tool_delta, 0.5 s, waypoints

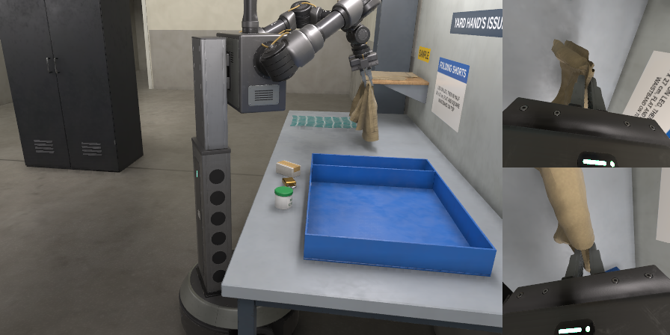R 505 246 1757, 29 96 2, 94 -28 -21, 12. L 543 245 1946, 29 96 3, 94 -28 -21, 8. Base. Camera 1359, 0 34 94, 100 0 0

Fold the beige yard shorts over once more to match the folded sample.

R436567506491497498496 L436565507491497497499 B500500500
